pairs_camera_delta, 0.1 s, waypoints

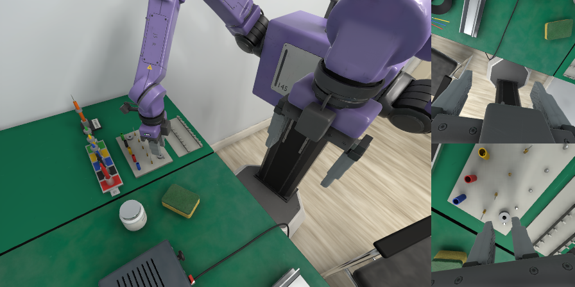R -187 12 697, -7 67 74, 16 -73 67, 28. L 136 21 345, -7 67 74, -70 -57 44, 94. Base. Camera 600, 7 -67 -74

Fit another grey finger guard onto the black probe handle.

R: position x=+4 y=+16 z=+19 rotation rx=-0.4 ry=+4.0 rz=+4.4 | L: position x=-1 y=+0 z=+0 | base forward=+0 left=+0 turn_left=+0.0
